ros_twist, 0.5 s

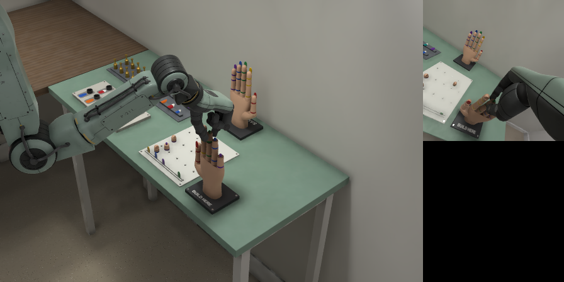R 546 3 204, 0 2 -100, 98 20 1, 2, tips 19 41 148, 21 71 150, 8 54 76, -14 51 67. Base. Camera 75 -1067 1066, 32 73 -60, 91 -41 0

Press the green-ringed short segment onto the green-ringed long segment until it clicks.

twist: {linear: {x: 0.001, y: 0.000, z: -0.003}, angular: {x: 0.00, y: 0.00, z: 0.00}}
gripper: {position: 0.000}
thumb: {thumb_x: 0.000, thumb_y: 0.000, thumb_z: 0.000}
index: {index_x: 0.000, index_y: 0.000, index_z: 0.000}
middle: {middle_x: 0.000, middle_y: 0.000, middle_z: 0.000}
ring: {ring_x: 0.000, ring_y: 0.000, ring_z: 0.000}
cmd_vel: {linear: {x: 0.000, y: 0.000}, angular: {z: 0.000}}
